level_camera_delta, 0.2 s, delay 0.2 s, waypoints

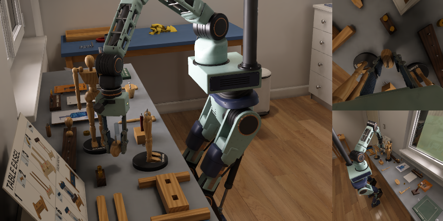R -195 647 1315, -1 100 0, -99 -1 15, 36. Base. Camera 723, -2 37 93, 100 5 0

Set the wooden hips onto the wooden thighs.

R522389513499499499490 B500500500
